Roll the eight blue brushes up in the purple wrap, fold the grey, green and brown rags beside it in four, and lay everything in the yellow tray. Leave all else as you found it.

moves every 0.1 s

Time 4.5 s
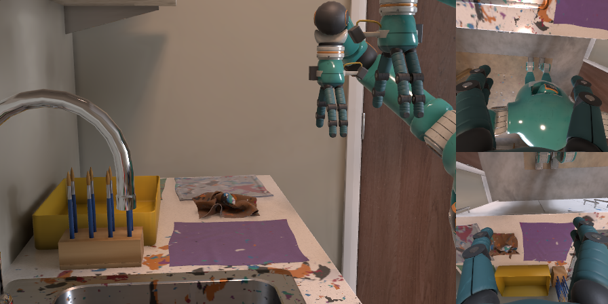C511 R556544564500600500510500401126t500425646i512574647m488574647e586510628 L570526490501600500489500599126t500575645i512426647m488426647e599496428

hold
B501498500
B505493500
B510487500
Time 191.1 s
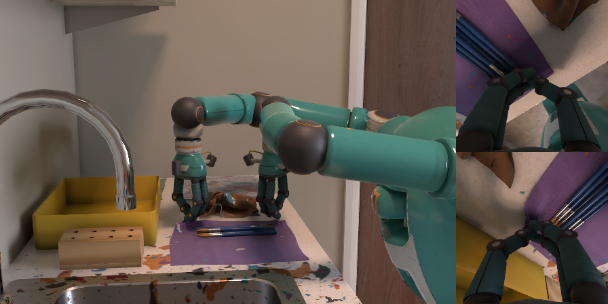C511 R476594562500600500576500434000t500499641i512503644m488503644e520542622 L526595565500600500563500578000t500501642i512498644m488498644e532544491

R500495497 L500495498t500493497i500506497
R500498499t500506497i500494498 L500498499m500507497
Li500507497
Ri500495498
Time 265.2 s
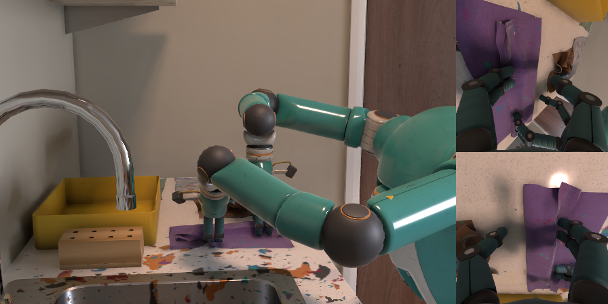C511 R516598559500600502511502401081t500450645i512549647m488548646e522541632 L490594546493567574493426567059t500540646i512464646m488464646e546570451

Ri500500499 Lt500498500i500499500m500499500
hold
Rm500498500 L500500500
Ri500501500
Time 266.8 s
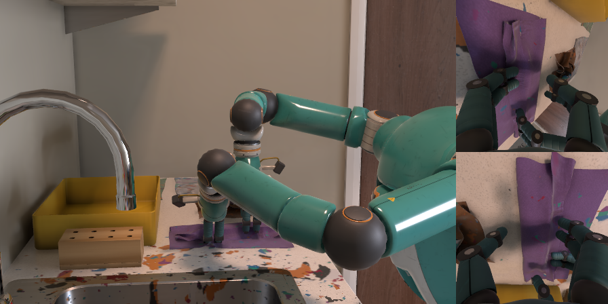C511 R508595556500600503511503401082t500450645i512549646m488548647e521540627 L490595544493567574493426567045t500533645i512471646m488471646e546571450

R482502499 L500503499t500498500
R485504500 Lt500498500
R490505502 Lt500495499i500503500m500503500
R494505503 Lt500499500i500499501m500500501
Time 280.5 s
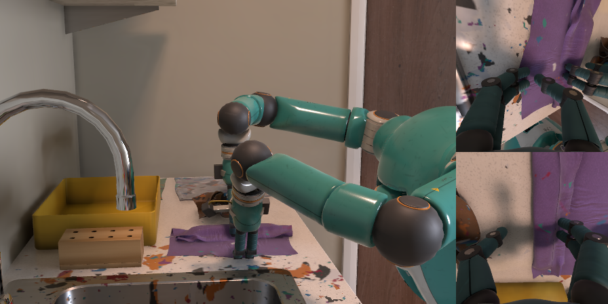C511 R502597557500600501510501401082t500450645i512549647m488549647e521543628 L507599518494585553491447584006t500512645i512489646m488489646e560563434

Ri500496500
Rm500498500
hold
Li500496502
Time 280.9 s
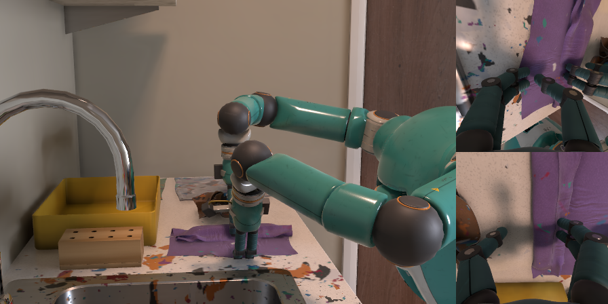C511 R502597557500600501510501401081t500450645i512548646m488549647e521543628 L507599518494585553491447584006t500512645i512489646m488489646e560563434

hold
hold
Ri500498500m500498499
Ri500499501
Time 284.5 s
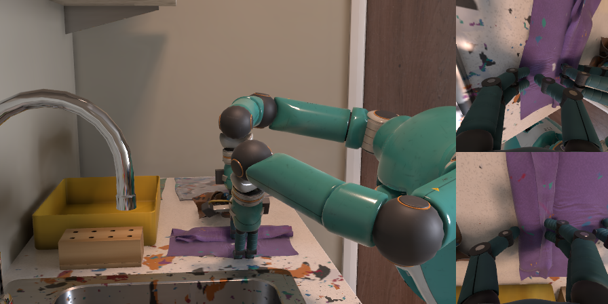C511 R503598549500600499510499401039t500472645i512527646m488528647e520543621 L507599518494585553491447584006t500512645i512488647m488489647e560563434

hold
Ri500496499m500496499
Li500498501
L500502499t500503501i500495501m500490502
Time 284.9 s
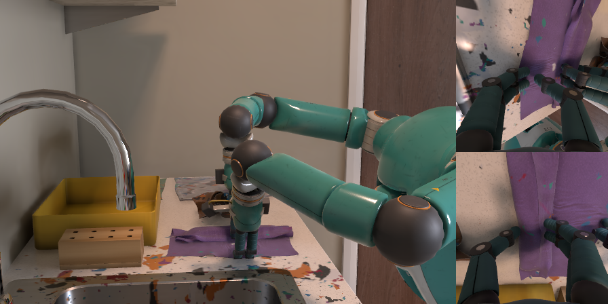C511 R503598549500600499510499401037t500473645i512526646m488528646e520543621 L507599518494585553491447584006t500512645i512489647m488489647e560563434

R500502500501499500500 L500498498i500494501
R499502499i500496500 L500493497499500499500t500504500i500493500m500488501
R499502500501498500500 L500489496497500499500t500504500i500493500m500489501
R498503501500496500500m500496500 L500487495497500499500i500498499m500496499
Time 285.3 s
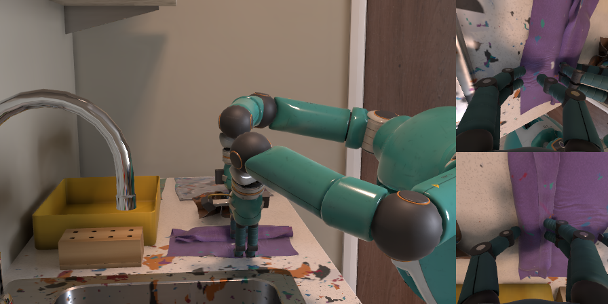C511 R503598549500600500513500401037t500473645i512526646m488528646e520543621 L507595516495586550491449586021t500517646i512481647m488477648e560561434

R497503501500494500500 L500489494497498499500t500505500i500498500m500501499
R496503502500492500500t500505499m500496500 L500491493496495499500t500505500i500498500m500502499
R495503503501490500500 L500493491495493498500t500505500i500496500m500500499
R494503504501489500500 L500494490494491498500
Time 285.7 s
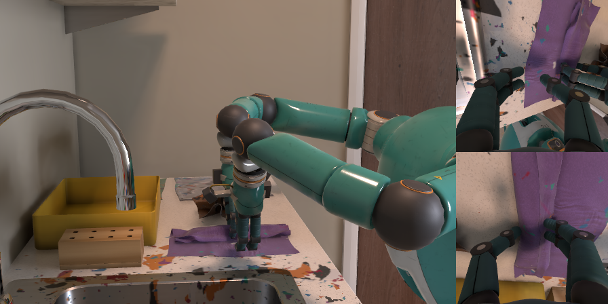C511 R501598549500600500526500403036t500474645i512526646m488528646e520543621 L507592512493589544482455588027t500522646i512479647m488478647e560557434

R493504503501488500500i500495499m500495499 L500494490494490498500t500505500i500495500m500496500
R493504503500488500500 L500493490494489498500t500503500i500497500
R493503503500487500500 L499494488494488497500t500505500i500495500m500495500
R492503503501486500500t500505499 L499495489494487497500i500497500
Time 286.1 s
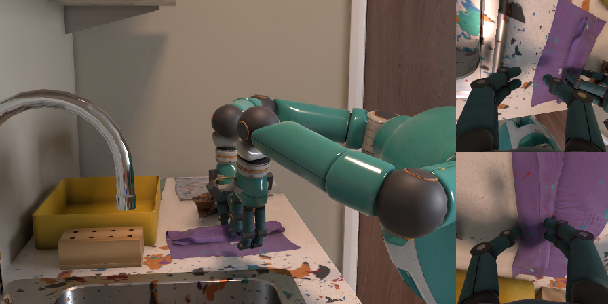C511 R499598550500600500543500410036t500474645i512526646m488527646e520544621 L507589507490593534465464587036t500527646i512474647m488474647e561553433

R492504503501485500500 L499494490494487498500t500506500i500494500m500494500
R493504502500484500500 L499494490494487498500t500503500i500497500m500497500
R493503501500484500500 L499495491494487497500t500505500i500494500m500494500
R492504500501484500500m500496500 L499496492494487497500i500497500m500497500
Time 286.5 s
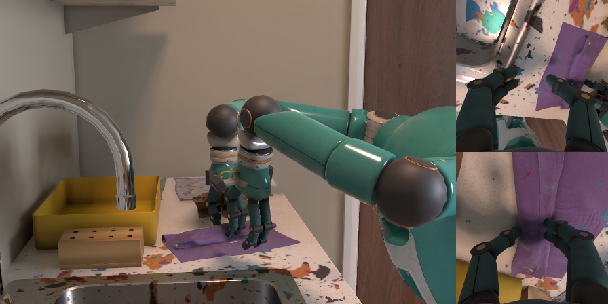C511 R496598550500600500563500422035t500474645i512526646m488527646e519545621 L507586503487596523447474581047t500532646i512469647m488469647e560549434

R492504498501483500500e500500496 L498496493495487498500t500506500i500494500m500494500
R493504497500483500500 L498496495496487498500t500503500i500497500m500497500
R493504496500483500500 L497497498497486497500t500506500i500494500m500494500
R494504496501483501500 L496498501497485497500t500503500i500497500m500496500
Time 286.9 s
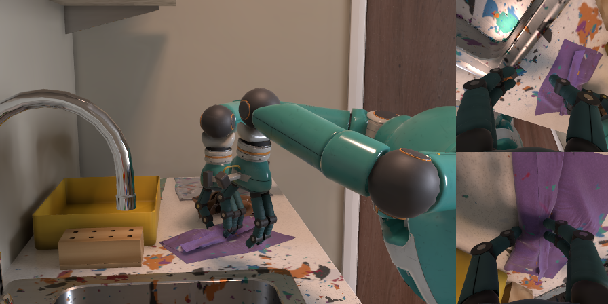C511 R493598548500600500581500441035t500474645i512525646m488527646e519545618 L506585501487598515430481569058t500538646i512463647m488464647e559547436

R493504496501484501500t500505499 L495497502498484497500t500506500i500493500m500493500
R493504496500484500500 L494497502499483497500t500503500i500496500m500496500
R494504496500484500500m500496500 L493498503499482496500t500504500i500495500m500496500
R495501496500484501500t500504499i500497500m500497500 L493498503498482496500t500503500
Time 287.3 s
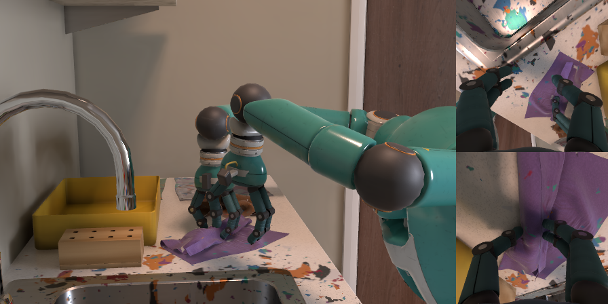C511 R491598547500600500592500462029t500477645i512523646m488524646e519547615 L503584502489599509414486549067t500542646i512458647m488458647e555545440

R495502495500484501500t500502500 L494498503498482496500m500498500
R495502495500485500500i500498500m500498500 L494497504499481496500
R496502495500485500500t500501500m500499500 L493498503499481496500e493493510
R496502496500486501500t500501500i500499500 L493498503499483496500
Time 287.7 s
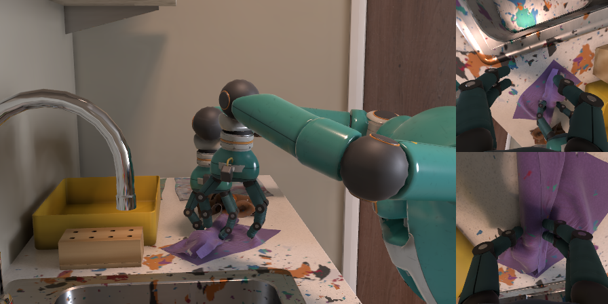C511 R489598545500600500599500484030t500477645i512523646m488524646e519547613 L500583503493600504403493522070t500544646i512457647m488457647e551543445

R496502496500487501500 L493498503499484497500
R497502496500487500500t500501500e500498494 L494499503499484497500
R497502496500488500500t500501500 L494499503499486497500
R497502496500490500500t500499500i500499500 L495499503499488497500
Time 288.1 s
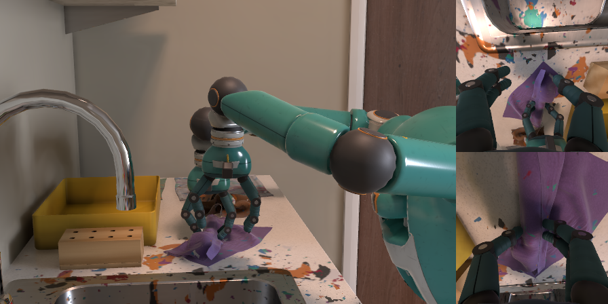C511 R488598543500600500600500502030t500476645i512523646m488524646e519547611 L498582504498600502400498500070t500544646i512457647m488457647e548542449

R498502497500491500500 L496499502499489497500
R498502497500492501500m500500501 L496499501499491498500
R498501498500495501500t500501500 L498499501499495499500
R499501499i500500501 L499500500
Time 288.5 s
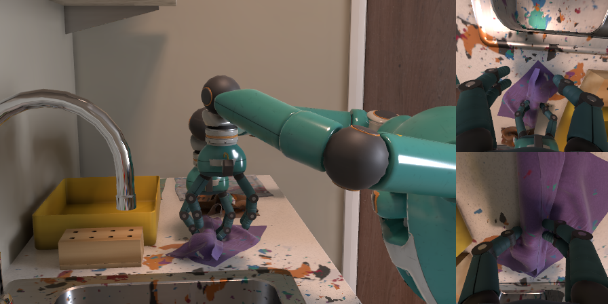C511 R487598542499600500599501511031t500475645i512523646m488524647e519547609 L497581505500600500401500489070t500544646i512457647m488457647e546541452

hold
hold
Ri500499500
Rm500499500 Lt500496500i500504500m500504500
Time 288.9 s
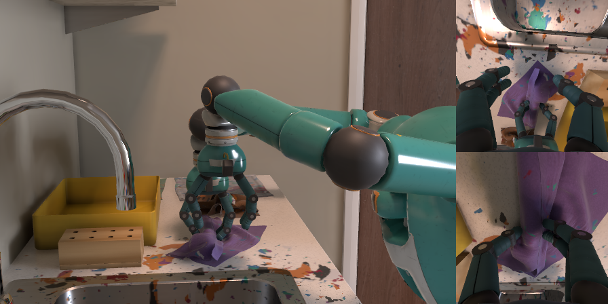C511 R487598542499600500599501511031t500476645i512523647m488524647e519547609 L497582505500600500401500489070t500544646i512457647m488457647e546541452

L500502503500503503500t500495500i500505500m500505500
L501503507501505506500m500505500
L501505509501507508500t500496500i500505500m500505500
L501506511501509510500t500496499i500503499m500503499
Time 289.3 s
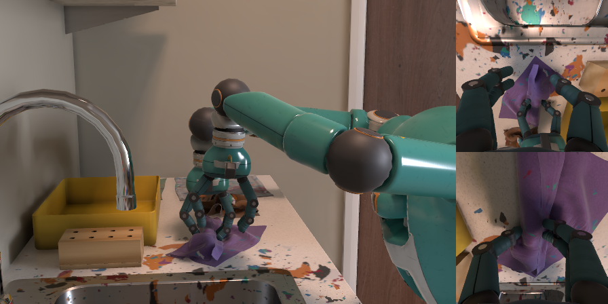C511 R487598542499600500599501511031t500476645i512523647m488524647e519547609 L497583508490600502400490498058t500538646i512463647m488463647e547542450

L501507513501510511500t500498500m500502500
L500508513500511512500t500497500i500503500m500502500
L500509513500511512500t500499500i500501500m500500501
L501509513501510512500t500501500
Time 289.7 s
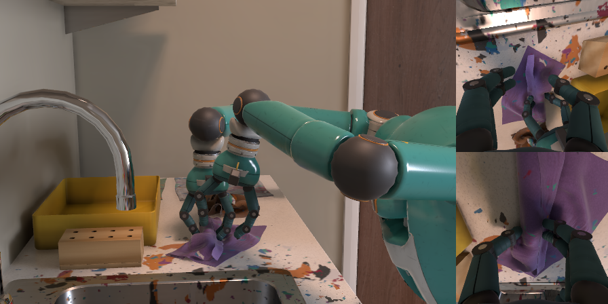C511 R487598542499600500599501511031t500476645i512523647m488524647e519547609 L497587514473596505405473514054t500536646i512465646m488465647e548544448

L501508512502510511500t500501500i500499500
L500507510501509509500m500500499
L500507507501507507500
L500507505501505505500
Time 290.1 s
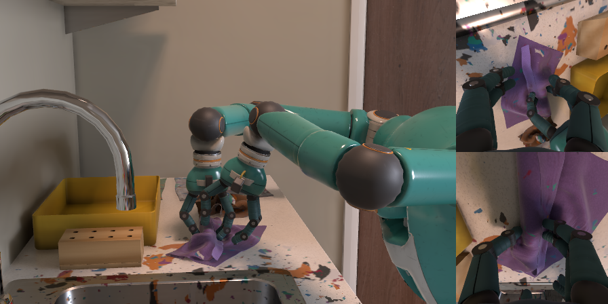C511 R487598542499600500599501511031t500476645i512523647m488524647e519547609 L497590518462592510412460524055t500536646i512465646m488465646e550547445

L499508504502504504500
L499508504502504504500
L499508504501504504500
L499508504501504504500
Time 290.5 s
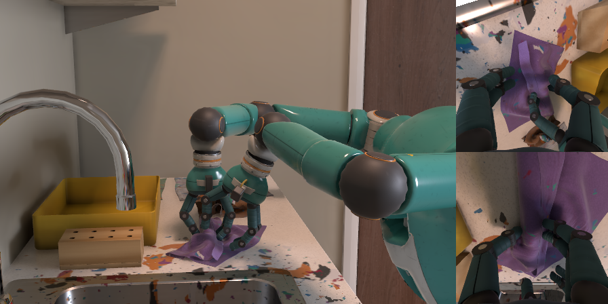C511 R487598542499600500599501511031t500476645i512523647m488524647e519547609 L496593520457589515416455529055t500536646i512465646m488464646e551550444

R500501500 L499507503501504503500
R500500500 L499506502501504503500
L500506502501503503500
L500504502501502502500
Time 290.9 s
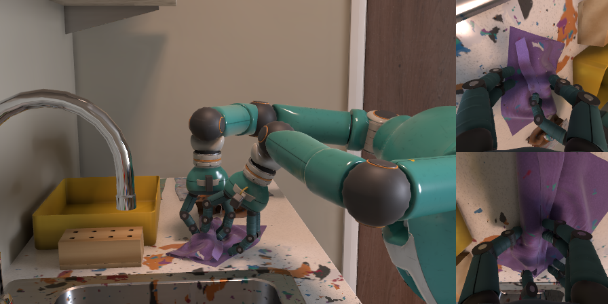C511 R487598542499600500599501511031t500476645i512523647m488524647e519547609 L496596521454587518419450532055t500536646i512465646m488464646e552552442

R500500500 L500502501
L499501500
hold
hold
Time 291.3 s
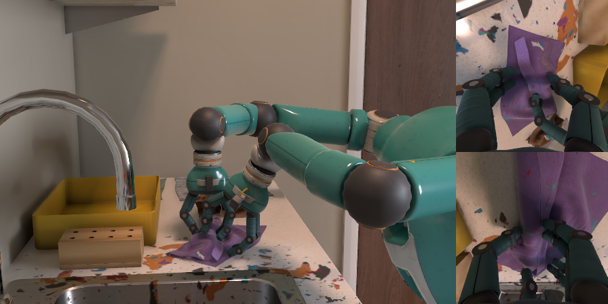C511 R487598542499600500599501511031t500476645i512523647m488524647e519547609 L496596521454587519420450533055t500536646i512465646m488464646e552552442

R499499500
hold
hold
Ri500499500
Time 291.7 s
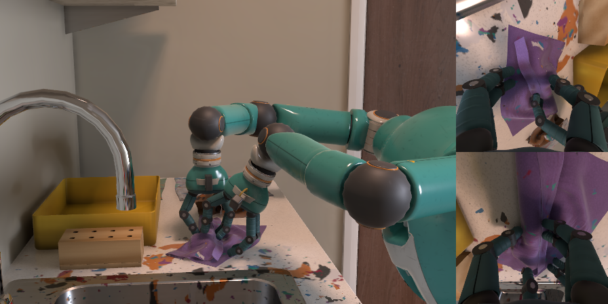C511 R487598542499600500599501511030t500476645i512523647m488524647e519547609 L496596521454587519420450533055t500536646i512465646m488464646e552552442

hold
hold
Rt500501500
hold
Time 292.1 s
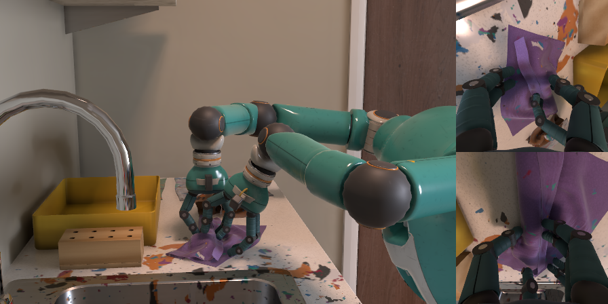C511 R487598542499600500599501511030t500476645i512523647m488524647e519547609 L496596521454587519420450533055t500536646i512465646m488464646e552552442

hold
Ri500499500
L500501500
L500502500
L502503501500499500500
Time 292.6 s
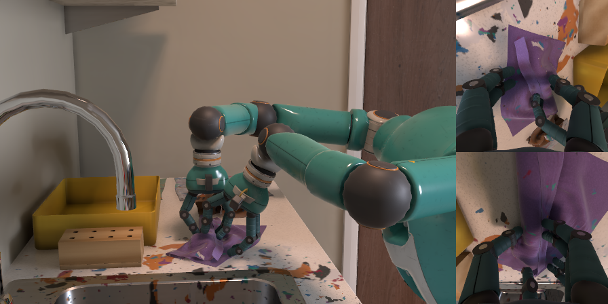C511 R487598542499600500599501511030t500476645i512523647m488524647e519547609 L496596522454587519420450532055t500536646i512465646m488465646e552552442

L503503501500498500500m500500501
L505502501500496500500
L507502502500494500500m500498501
L509502502500493500500i500497501
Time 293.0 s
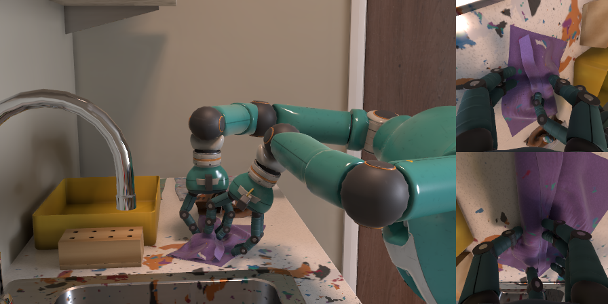C511 R487598542499600500599501511030t500476645i512523647m488524647e519547609 L498596522452586515418450527053t500536646i512467646m488467646e551552443

L510502502500493500500m500496501
L511502503500492500500i500496501
R500500500 L511503503500492499500m500495501
L510503502501492499500i500495501
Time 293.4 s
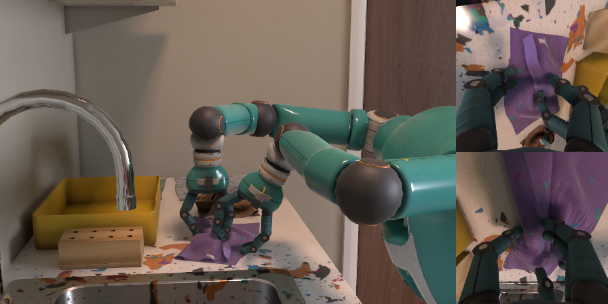C511 R487598542499600500599501511030t500476646i512522647m488525647e519547609 L503596523451586510415450517052t500536646i512467646m488467647e549552445

L511502502500492500500i500494501m500494501
Rt500501500 L511502503500492500500m500493501
L511502503500493500500i500493501
Ri500499500 L511503502500493499500m500493500
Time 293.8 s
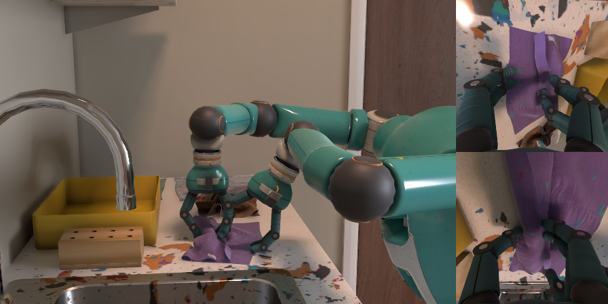C511 R487598542499600500599501511029t500477646i512522647m488525647e519547609 L507596524449586504414449508053t500537646i512466647m488466647e548552447

L511502502500492499500m500493500
L511502503500492500500i500493501m500493500
L511502502500492500500m500493500
Rm500498500 L510503502500493500500
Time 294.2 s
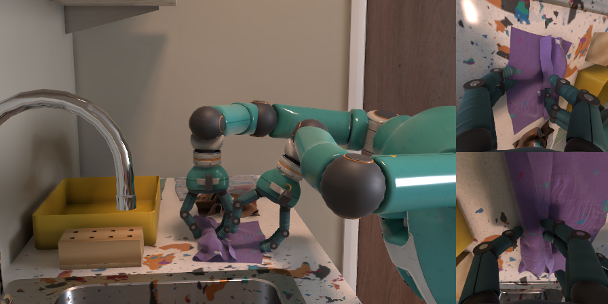C511 R487598542499600500599501511029t500477646i512522647m488525647e519547609 L511596524449586498414449497055t500537646i512465647m488464646e545551451

L509503502500494500500i500493500
Rm500498499 L508502502500495499500
Rt500501500 L506502501500496499500
L504502501m500495501
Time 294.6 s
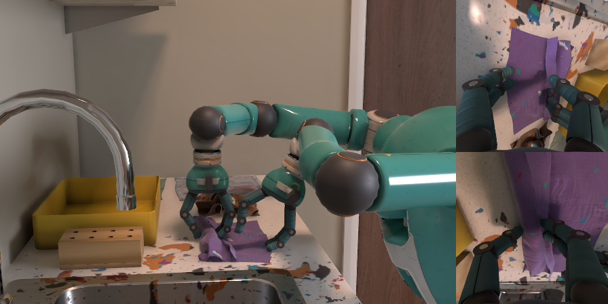C511 R487598542499600500599501511029t500477646i512522647m488525647e519547609 L514596525450586495414450491056t500537646i512464646m488463646e543551453

L502502500500499500500
hold
L501503500m500496501
R500501500
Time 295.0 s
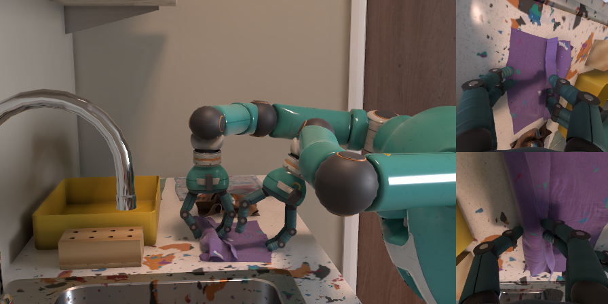C511 R487597542499600500599501511029t500477646i512522647m488525647e519547609 L514596525450586495414449491056t500537646i512464646m488464647e543551454

R501502500500500499500 Li500495501
R501502500500501499500t500499500i500501500m500498500 Lm500496501
R501502500
R501503501t500501500i500499500m500497500
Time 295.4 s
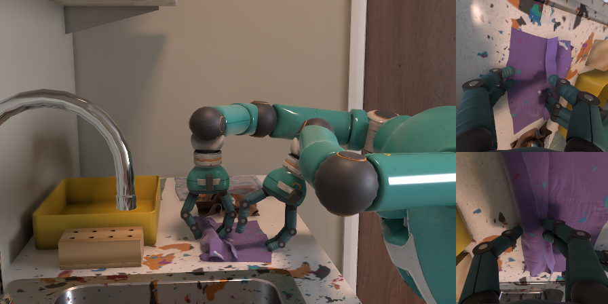C511 R488598542500600500599500510030t500476646i512522647m488525647e519547609 L514596525450586495414450491055t500537646i512464647m488464647e543551454

R501503501m500499500
R502503500t500506499i500496499m500496499
R502503500t500507498i500495499m500495499 Li500495501
R502503500
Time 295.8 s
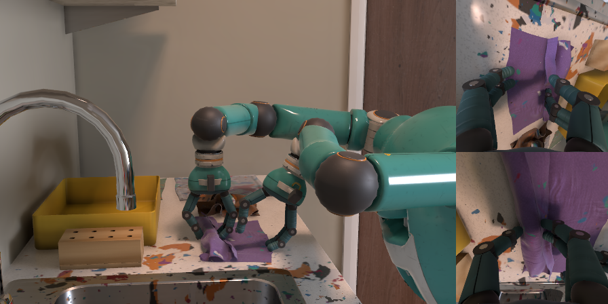C511 R489598542500600500599500510029t500477646i512521647m488525647e519547610 L514596525450586495414450491055t500537646i512464647m488464647e543551454

R502503500
R502503500
R503503500
hold
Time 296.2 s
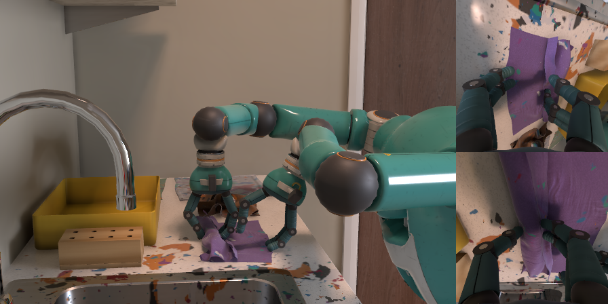C511 R489598542500600500599500510028t500477645i512521647m488524647e519547610 L514596525450586495414450491055t500537646i512464647m488464647e543551454

Lm500496500
R501503500
hold
hold
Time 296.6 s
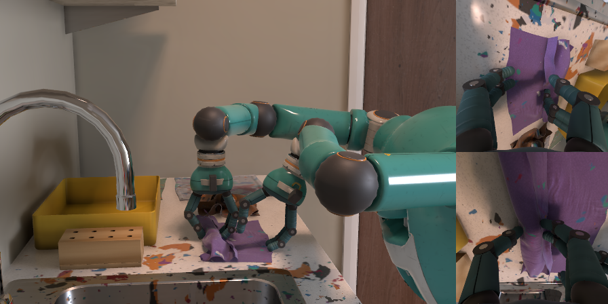C511 R490598542500600500599500510028t500477645i512521647m488524647e519547610 L514596525450586495414450491055t500537646i512464647m488464647e543551454

hold
Lm500497501
hold
hold
hold
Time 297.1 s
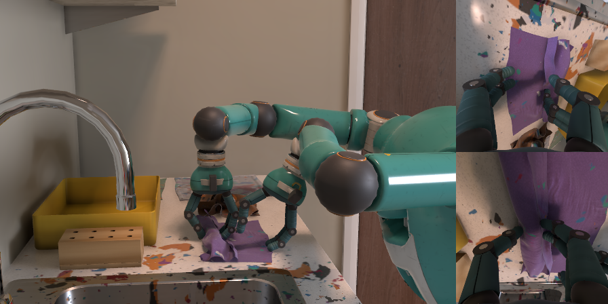C511 R490598542500600500599500510028t500477645i512521647m488524647e519547610 L514596525450586495414450491055t500537646i512464647m488464647e543551454

L499498497500500498500t500503500i500492500m500494500
L498494494500500496500
L496490492500500496500t500502500m500496500
L495487492501500495500i500502500m500501500
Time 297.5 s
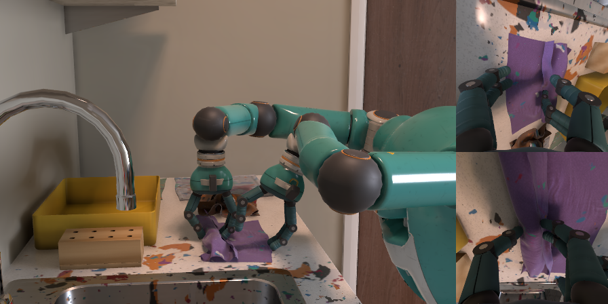C511 R490598542500600500599500510028t500477645i512521647m488524647e519547610 L514593523454589495412454491064t500539645i512457647m488459647e545550452

L493488492501500493500i500504500m500503500
L489490491501500491500i500504500
L487491491501500490500
L485491491501500489500
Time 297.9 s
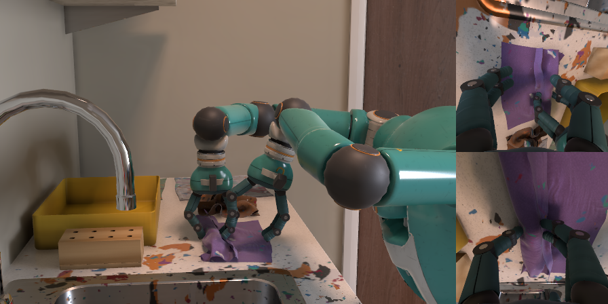C511 R490598542500600500599500510028t500477645i512521647m488524647e519547610 L510589519466594497407466490061t500539646i512461647m488462647e546548450

L484491491501500489500i500501500
L483491491501500489500
L483492491501500489500
L484492491501500489500e497491507
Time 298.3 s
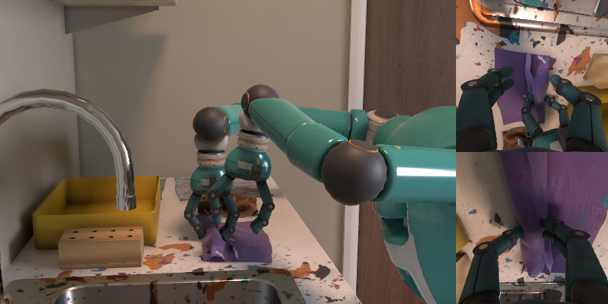C511 R490598542500600500599500510028t500477645i512521647m488524647e519547610 L503585515483598498402483490060t500539646i512462647m488462647e545546452

L485493491501500489500e498486507
L486494492501500491500e497489508
L488495494500500493500e496493509
L491496496500500494500e496494509
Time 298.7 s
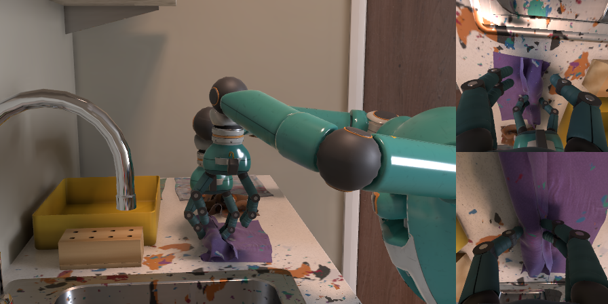C511 R490598542500600500599500510028t500477645i512521647m488524647e519547610 L497582512497600500401497490060t500539646i512462647m488462647e544542455

L495498498e498496505
hold
hold
hold
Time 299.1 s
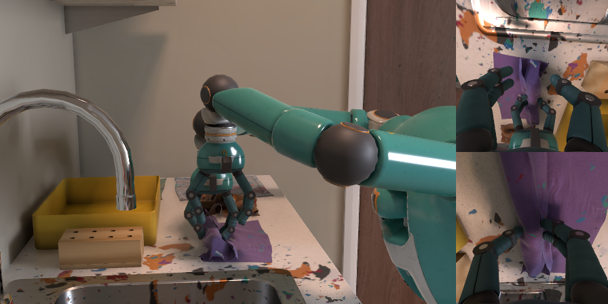C511 R490598542500600500599500510028t500477645i512520647m488524647e519547610 L496581511500600500401500490060t500539646i512462647m488462647e543541456

hold
R502502500500499502500
R503501500499499505500
R503501500499499508500m500496499
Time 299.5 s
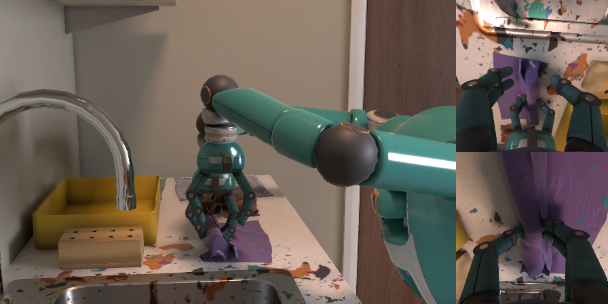C511 R490598542496600499599504511027t500478645i512520647m488523647e519547612 L496582511500600500401500490060t500539646i512462647m488462647e543541456

R503501500499500509500m500496499
R503501500499500510500
R503501500499500510500t500505499
R503500500499500511500i500497499
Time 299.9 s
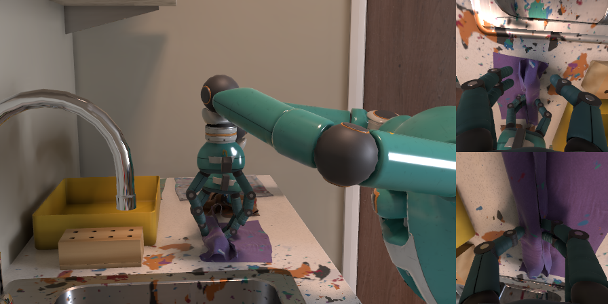C511 R491597542481598498598519511023t500480645i512519646m488522646e519545616 L496581511500600500401500490060t500539646i512462647m488462647e543541456

R503500501499500511500t500504499m500497499
R503501501499500512500t500504499i500497499
R503501500499500512500m500497500
R504500500499500512500
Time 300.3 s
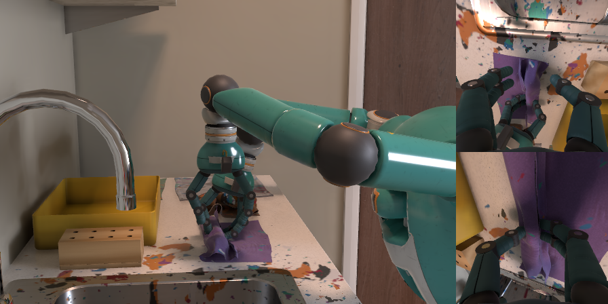C511 R492597543464593496593536511019t500482644i512517646m488520645e519544619 L496581511500600500401500490060t500539646i512462647m488462647e543541456

R504501500498500512500i500498500
R503501500498500512500t500504499i500497500m500497500
R503501501499500511500t500505499i500496500
R503501501499500511500t500506499i500496499m500497500
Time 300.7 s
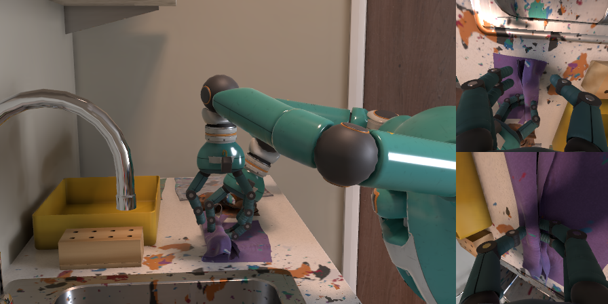C511 R493597543448585494584553509015t500484644i512515646m488517645e519544620 L496581511500600500401500490060t500539646i512462647m488462647e543541456

R503501500499500511500t500506498i500495498m500496499
R503501500499500510500t500508497i500494498m500495499
R503501500499500509500t500507498m500496499
R502501500499500508500t500505499i500496500m500498500
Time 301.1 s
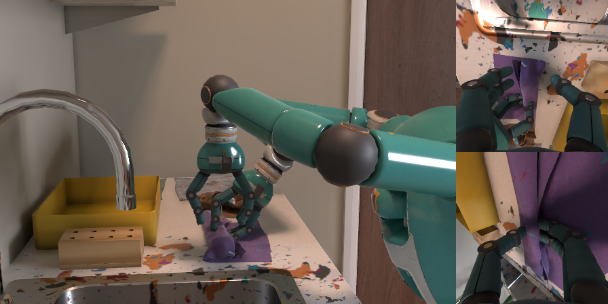C511 R494597543435576493575565508013t500485645i512514645m488515645e519544620 L496581511500600500401500490060t500539646i512462647m488462647e543541456

R502502500500500507500t500504499i500498500m500499500
R501502500500500504500t500503499m500500501
Rt500503499i500499500m500501501
hold
